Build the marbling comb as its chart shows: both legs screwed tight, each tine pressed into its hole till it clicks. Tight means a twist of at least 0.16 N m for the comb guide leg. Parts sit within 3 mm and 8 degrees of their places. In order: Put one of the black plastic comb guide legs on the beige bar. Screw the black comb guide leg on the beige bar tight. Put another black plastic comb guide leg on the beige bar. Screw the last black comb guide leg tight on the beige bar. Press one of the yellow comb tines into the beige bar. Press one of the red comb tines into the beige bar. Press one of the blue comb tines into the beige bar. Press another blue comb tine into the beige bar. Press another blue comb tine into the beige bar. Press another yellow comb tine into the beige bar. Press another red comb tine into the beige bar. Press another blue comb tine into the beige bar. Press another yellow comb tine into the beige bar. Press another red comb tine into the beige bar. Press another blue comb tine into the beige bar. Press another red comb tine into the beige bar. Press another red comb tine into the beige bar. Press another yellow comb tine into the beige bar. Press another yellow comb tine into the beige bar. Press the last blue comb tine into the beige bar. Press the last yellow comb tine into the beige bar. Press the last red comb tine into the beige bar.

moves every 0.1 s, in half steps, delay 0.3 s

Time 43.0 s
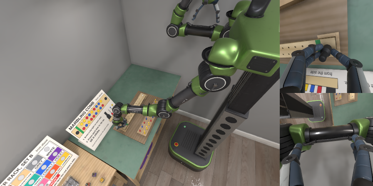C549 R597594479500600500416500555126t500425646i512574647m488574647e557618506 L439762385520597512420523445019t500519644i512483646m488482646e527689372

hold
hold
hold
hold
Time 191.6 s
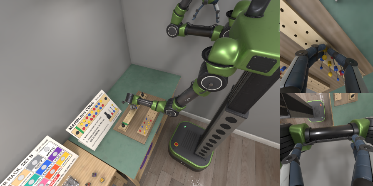C549 R597594480500600500416500555126t500425646i512574647m488574647e557618506 L458762431500600500478500598008t500513646i512488646m488488646e541695378

L597450486500494500500
L625476484498492500500
L637488483498490500500
L641494483500490498500
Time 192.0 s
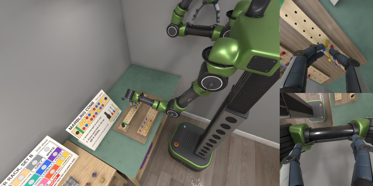C549 R597594480500600500416500555126t500425646i512574647m488574647e557618506 L463749431500600500477500597012t500515646i512486646m488486647e548698376

L641498483500490498500
L641500481500490498500
L637502481500490500500
L629504482500490500500
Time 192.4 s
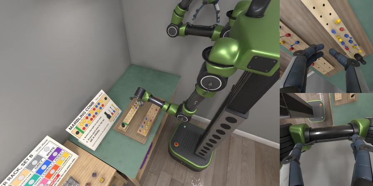C549 R598594480500600500416500555126t500425646i512574647m488574647e557618506 L484747428500600500472500596012t500515646i512486646m488486647e566702368

L611512485500492500500
L585522489
L556530494
L530524496
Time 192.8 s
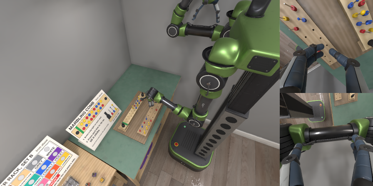C549 R598594480500600500416500555126t500425646i512574647m488574647e557618506 L505747425500600500467500594012t500515646i512486646m488486647e582702357

L514514497500498498500
hold
hold
hold
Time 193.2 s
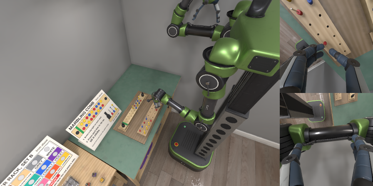C549 R598594480500600500416500555126t500425646i512574647m488574647e557618506 L514751424500600500465500594012t500515646i512486646m488486647e587701353

L502516498t500501500i500499500m500499500
L502534498
L502556498t500501500
L502564500i500499500
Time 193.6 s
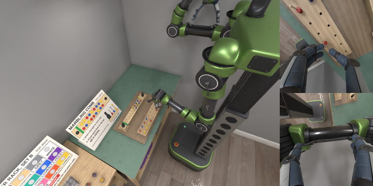C549 R598594480500600500416500555126t500425646i512574647m488574647e557618506 L514752424500600500465501593012t500515646i512486646m488486647e587701353

L502560500
L502546500
L502528498502500502500
hold
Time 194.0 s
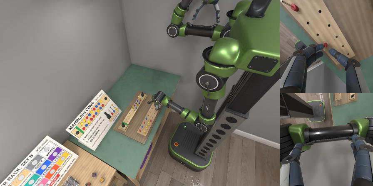C549 R598594480500600500416500555126t500425646i512574647m488574647e557618506 L515759424501600499465501593014t500516646i512485646m488485647e587701353

hold
hold
hold
hold
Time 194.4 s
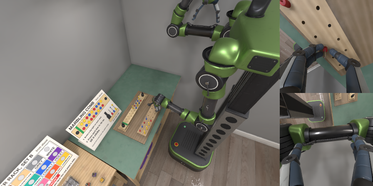C549 R598594480500600500416500555126t500425646i512574647m488574647e557618506 L515765424500600500465500594015t500516646i512484646m488485647e587701353

Lt500495500i500504500m500504500
Li500505500m500505500
Lt500495500i500505500m500505500
Lt500495500i500505500m500505500
Lt500495500i500505500m500505500
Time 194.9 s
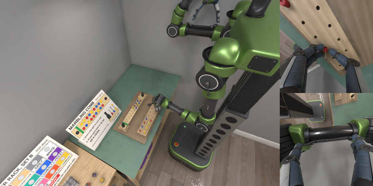C549 R598594480500600500416500555126t500425646i512574647m488574647e557618506 L515765424500600500465500594011t500514646i512486647m488486647e587701352

Lt500500499i500501500m500506500
Lt500497498i500502499m500502499
Lt500495497i500504498m500502498
L500496500i500503498m500500498
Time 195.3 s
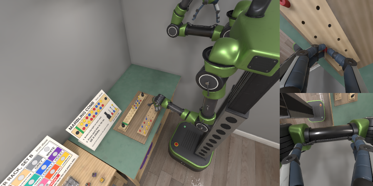C549 R598594480500600500416500555126t500425646i512574647m488574647e557618506 L515765424500600500465500593003t500511646i512490647m488492647e587701352

L500482500t500495499m500502499
L500460500i500503499
L502434500i500504499m500503499
L496414498500502500500
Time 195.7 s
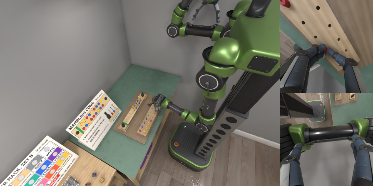C549 R598594480500600500416500555126t500425646i512574647m488574647e557618506 L515764424500600500465500594002t500510645i512490646m488491646e587701353

L468410499500506500500
L432420499500512500500i500505498m500504499
L396446500498518500500t500496498
L376470500498522500500
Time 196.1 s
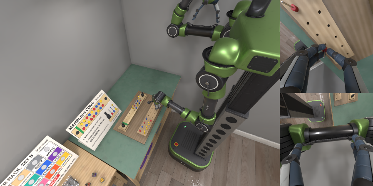C549 R598594480500600500416500555126t500425646i512574647m488574647e557618506 L513753424500600500465499594001t500509646i512490647m488491647e587702353

L363488499498524500500
L359494497500526500500
L359496497500526500500
L361498497500526500500
